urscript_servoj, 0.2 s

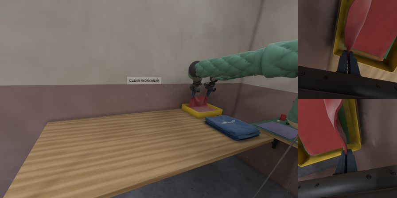R joints 88 37 -109 68 89 -60 -57, 1009 -331 181, 20 0 -98, 98 1 20, 3. L joints 81 6 -97 54 80 -67 -38, 1009 -108 181, 21 -7 -98, -98 -1 -21, 4. Torso joints 834. Base. Camera -80 924 531, 87 -40 -28, -40 -91 7
servoj([1.5421, 0.6371, -1.9076, 1.1854, 1.5600, -1.0498, -0.9914]) # right
rq_move(249) # right
servoj([1.4210, 0.0968, -1.6985, 0.9510, 1.3935, -1.1713, -0.6591]) # left
rq_move(246) # left
set_torso([0.834])
set_base([0.000, 0.000, 0.0000])

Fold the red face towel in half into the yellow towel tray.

servoj([1.5430, 0.6418, -1.9084, 1.1937, 1.5559, -1.0474, -0.9863]) # right
rq_move(253) # right
servoj([1.4215, 0.0999, -1.6997, 0.9597, 1.3896, -1.1696, -0.6518]) # left
rq_move(250) # left
